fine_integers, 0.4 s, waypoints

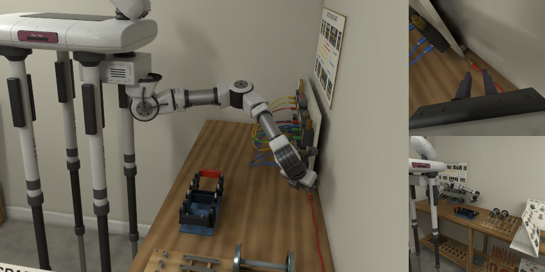R 853 -92 73, 41 57 -71, 81 -58 0, 25. Base. Camera 668 -1312 717, -14 92 -37, 99 16 4
85276,-9231,7264,-23341,-12024,-9556,2513,0,0,0

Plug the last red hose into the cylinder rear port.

85318,-9138,6865,-23377,-12005,-9571,2513,15,1,-2
